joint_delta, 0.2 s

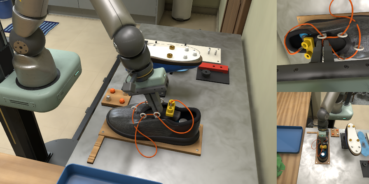R joints -8 20 -32 117 38 30 39, 529 -147 119, 37 0 -93, -93 0 -37, 4. Torso joints 467. Camera 603 -713 649, -17 75 -64, 97 24 1

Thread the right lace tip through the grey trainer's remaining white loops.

R500500500500500500501496
